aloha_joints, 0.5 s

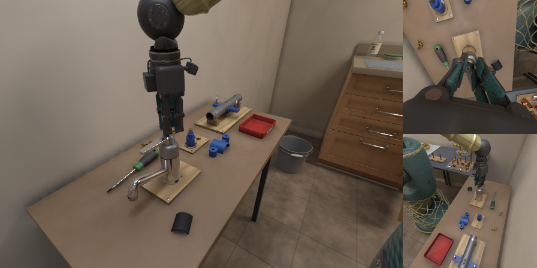R joints 155 6 31 105 -21 -58 157, 660 -11 969, 1 -1 -100, -87 49 -1, 19. Torso joints 418. Camera 351 297 1199, 49 -70 -52, -82 -58 0
[2.714, 0.109, 0.537, 1.830, -0.369, -1.015, 2.744, 0.17, 0.418]

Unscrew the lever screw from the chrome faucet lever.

[2.716, 0.086, 0.513, 1.843, -0.342, -0.985, 2.824, 0.17, 0.418]
